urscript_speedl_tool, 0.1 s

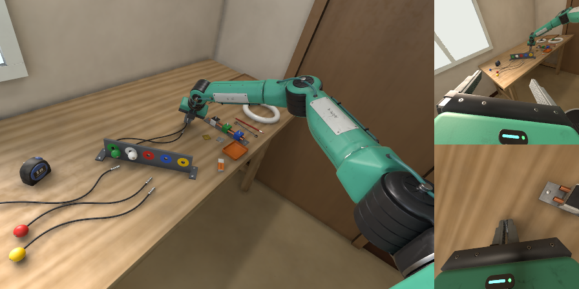R -8 622 896, -18 91 37, 98 20 -2, 8. L -25 303 -175, -31 17 94, 88 42 21, 110. Camera 642, 13 63 77, 98 -20 0

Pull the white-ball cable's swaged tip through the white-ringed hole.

speedl(in_tool([0.000, 0.000, 0.000, 0.00, 0.00, 0.00]), a=5) # right
rq_move(255) # right
speedl(in_tool([0.000, 0.000, 0.000, 0.00, 0.00, 0.00]), a=5) # left
rq_move(0) # left
